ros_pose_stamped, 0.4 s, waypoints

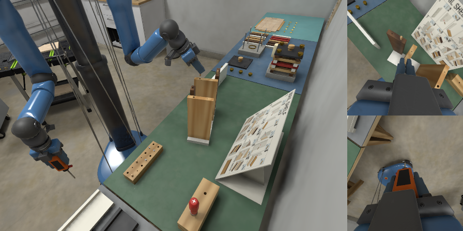R 381 -260 904, 0 0 -100, -14 -99 0, 46. L 366 442 1127, 20 54 -82, 94 -34 0, 6. Base. Camera 983 44 1557, -66 27 -70, 43 90 -7
right_pose: {position: {x: 0.3809, y: -0.2596, z: 0.9044}, orientation: {x: 0.998, y: -0.070, z: -0.001, w: 0.000}}
right_gripper: {position: 0.0461}
left_pose: {position: {x: 0.3665, y: 0.4424, z: 1.1265}, orientation: {x: -0.781, y: -0.548, z: -0.246, w: 0.172}}
left_gripper: {position: 0.0061}
base: {forward: 0.0000, left: 0.0000, turn_left: 0.000}

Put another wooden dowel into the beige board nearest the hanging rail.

right_pose: {position: {x: 0.3808, y: -0.2593, z: 0.9055}, orientation: {x: 0.998, y: -0.070, z: -0.001, w: 0.000}}
right_gripper: {position: 0.0367}
left_pose: {position: {x: 0.3666, y: 0.4424, z: 1.1071}, orientation: {x: -0.782, y: -0.547, z: -0.245, w: 0.172}}
left_gripper: {position: 0.0001}
base: {forward: 0.0001, left: 0.0000, turn_left: 0.000}
